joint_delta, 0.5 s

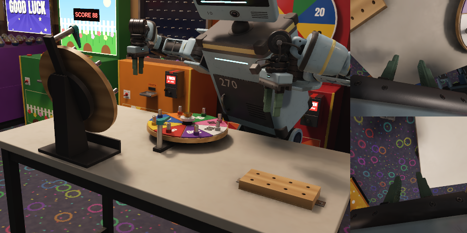R joints 146 99 -93 131 -77 110 -74, 302 -445 1005, 0 0 -100, 94 33 0, 34. L joints 122 76 -72 131 104 -105 -147, 361 337 1006, 1 0 -100, -42 -91 -1, 44. Torso joints 380. Base. Camera 1312 956 1304, -64 -71 -29, -75 66 3

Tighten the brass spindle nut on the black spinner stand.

done
